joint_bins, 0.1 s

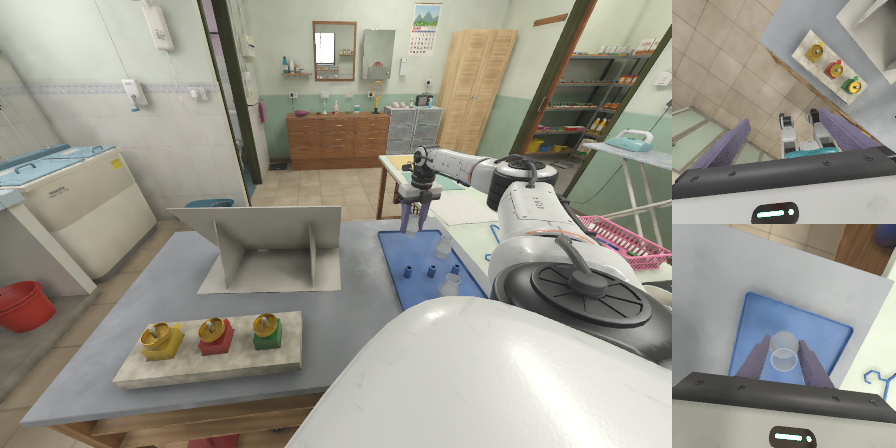R joints 79 85 -88 48 -85 83 1, 319 -748 73, 0 0 -100, -63 -78 0, 51. L joints 141 23 -112 83 -45 98 -126, 426 112 391, 0 0 -100, 0 -100 0, 128. Torso joints 370. Base. Head -52 34. Camera 125 -69 537, 51 -65 -57, -78 -62 0

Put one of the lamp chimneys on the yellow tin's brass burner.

138 128 136 128 116 142 128 90 128 128 128 128 128 128 128 255 128 128 128 128 128 128
